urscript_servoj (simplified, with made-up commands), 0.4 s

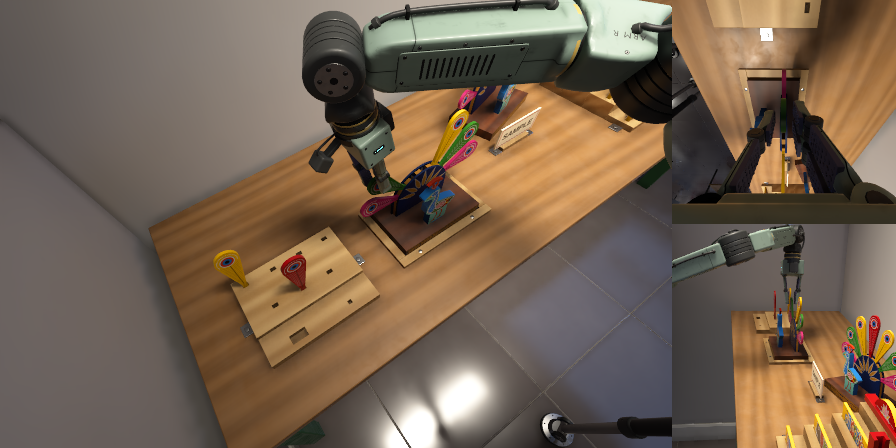R joints 36 114 -93 80 106 -104 147, 777 0 171, -7 -25 -97, 97 -24 -1, 22. Torso joints 584. Base. Camera 541 300 602, 44 -35 -83, -72 -68 -9
servoj([0.6298, 1.9870, -1.6222, 1.4044, 1.8546, -1.8169, 2.5643])
rq_move(208)
set_torso([0.584])
set_base([0.000, 0.000, 0.0000])

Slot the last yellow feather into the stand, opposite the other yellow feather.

servoj([0.5448, 2.0165, -1.5825, 1.2762, 1.9045, -1.8428, 2.5499])
rq_move(183)
set_torso([0.585])
set_base([0.000, 0.000, -0.0004])
